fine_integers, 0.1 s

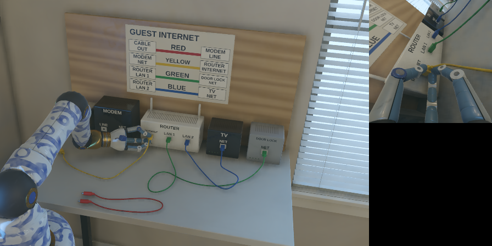R 706 -164 46, 44 -89 -12, -10 8 -99, 6, tips 0 -16 146, 8 5 144, -3 7 143. Base. Camera -615 -497 848, 87 12 -47, 16 -99 4
70648,-16398,4616,-5455,20995,-18837,610,0,-1614,14619,805,518,14449,-293,685,14331,0,0,0

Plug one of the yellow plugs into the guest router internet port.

71319,-16082,4496,-5614,20946,-18766,2135,0,1027,13042,-1927,-1136,12060,1920,-1148,12109,14,1,2
